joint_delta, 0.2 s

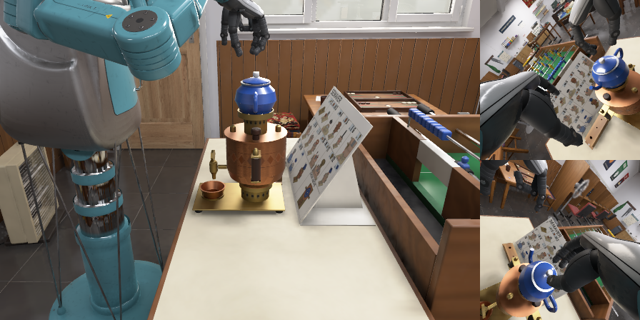R joints 80 32 -53 116 63 -92 41, 478 -79 417, 0 5 -100, 86 51 2, 26, tips 15 26 124, 24 68 126, 6 67 125. L joints 108 43 -84 126 68 -77 66, 457 95 424, 7 -3 -100, -93 35 -8, 61, tips 15 5 124, 15 -98 125, 6 -43 74. Torso joints 344. Base. Camera 497 -1015 529, -4 92 -40, 100 4 -1

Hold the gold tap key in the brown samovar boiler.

R499500499498499502498501t500500500i500500500m500500500 L499500499498499501499501t500500500i500500500m500500500 B455499501
